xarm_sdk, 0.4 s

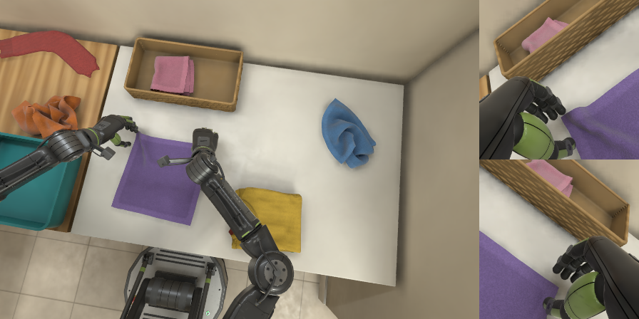R 630 -99 47, -2 13 -99, 99 13 -1, 34, tips 15 22 125, 21 72 125, 4 71 126, -13 72 122, -28 74 109. L 627 135 50, -4 -17 -98, -98 17 1, 34, tips 15 -22 125, 20 -71 126, 4 -71 125, -12 -72 121, -28 -74 109. Base. Camera 448 -264 897, 19 3 -98, 16 -99 0
right.set_servo_cartesian([630.1, -99.2, 47.4, -179.6, -7.5, 97.6])
right.set_gripper_position(302)
right.move_thumb(14.7, 22.5, 124.9)
right.move_index(20.9, 71.8, 124.9)
right.move_middle(4.1, 71.2, 125.5)
right.move_ring(-12.7, 72.1, 121.6)
right.move_little(-27.8, 73.6, 109.2)
left.set_servo_cartesian([627.0, 135.1, 50.2, 179.6, -10.2, -99.9])
left.set_gripper_position(300)
left.move_thumb(15.2, -22.3, 124.5)
left.move_index(20.5, -71.0, 125.8)
left.move_middle(4.2, -71.3, 125.4)
left.move_ring(-12.2, -71.7, 121.3)
left.move_little(-27.6, -73.5, 109.0)
base.move(0.0, 0.0, 0.0)

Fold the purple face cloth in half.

right.set_servo_cartesian([630.1, -97.9, 45.0, -179.6, -7.5, 97.6])
right.set_gripper_position(301)
right.move_thumb(14.6, 22.6, 124.8)
right.move_index(21.0, 71.7, 125.0)
right.move_middle(4.1, 71.5, 125.7)
right.move_little(-27.8, 73.7, 109.2)
left.set_servo_cartesian([627.6, 134.8, 46.7, 179.6, -10.2, -99.9])
left.set_gripper_position(299)
left.move_thumb(15.2, -21.9, 124.5)
left.move_index(20.5, -70.9, 125.8)
left.move_middle(4.0, -72.0, 125.6)
left.move_ring(-12.3, -71.1, 121.2)
left.move_little(-27.7, -73.4, 108.9)
base.move(0.1, 0.0, 0.0)
